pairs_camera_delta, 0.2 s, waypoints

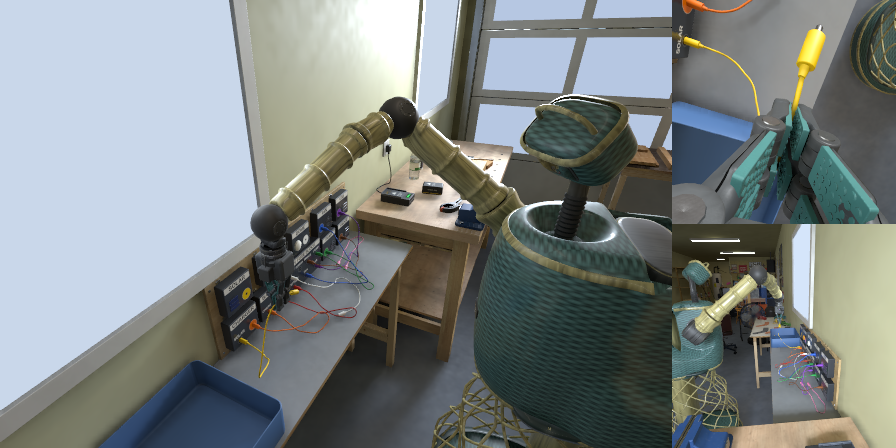R -146 200 972, 4 88 48, 90 18 -41, 2. Base. Camera 942, -2 -88 -48

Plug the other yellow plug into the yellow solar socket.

position x=-7 y=+47 z=-15 rotation rx=-0.1 ry=+1.1 rz=+1.0 grip=-2 | base forward=+0 left=+0 turn_left=+0.0
